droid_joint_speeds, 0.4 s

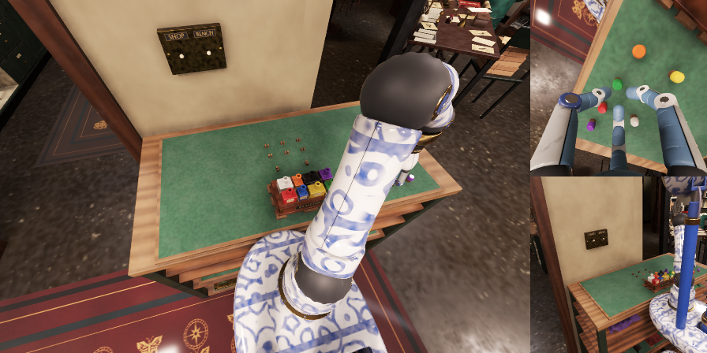R joints 29 24 -35 108 17 54 -72, 294 -359 85, 0 1 -100, 100 0 0, 26, tips 0 -21 147, 18 11 146, -18 11 147. Torso joints 524. Base. Head -15 55. Camera 10 132 661, 55 -15 -82, -26 -97 0

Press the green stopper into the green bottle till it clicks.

[0.03, 0.08, 0.04, 0.03, 0.05, -0.11, -0.04, 0.82, 0.000, 0.000, 0.000, 0.000, 0.000, 0.000, 0.000, 0.000, 0.000, 0.000, 0.000, 0.000, 0.000, 0.00, 0.00]
